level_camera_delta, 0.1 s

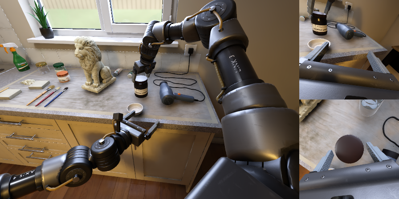R -50 354 696, -26 91 33, 78 0 62, 94. L -22 392 397, 52 14 84, 85 0 -52, 110. Camera 477, 0 59 80, 100 0 0

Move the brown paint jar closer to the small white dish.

R499506502500500500500 L500500500
